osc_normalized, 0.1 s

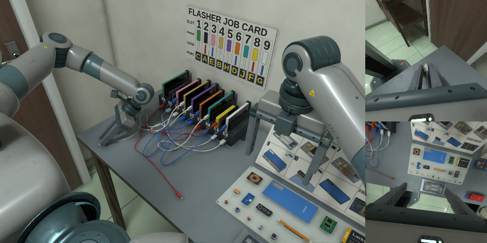R 490 -325 287, 0 0 -100, 0 -100 0, 128. L 427 319 22, -60 39 -70, 55 84 0, 21. Base. Camera 39 -425 756, 59 50 -64, 64 -77 -1

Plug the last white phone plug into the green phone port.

[0.000, 0.000, 0.000, 0.000, 0.000, 0.000, -1.00, -0.001, 0.000, -0.003, 0.000, 0.000, 0.000, 0.68, 0.000, 0.000, 0.000]
